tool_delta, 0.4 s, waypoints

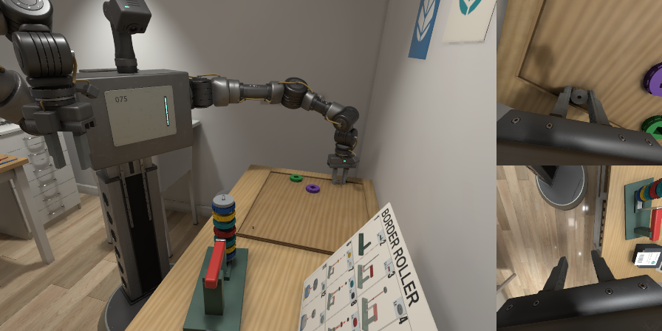R -363 224 527, 0 100 0, 100 0 -7, 45. L 402 537 1079, 0 100 0, -100 0 -2, 31. Camera 1377, 0 40 92, 100 -1 0

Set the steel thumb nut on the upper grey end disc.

R500500500 L500500489500500500469
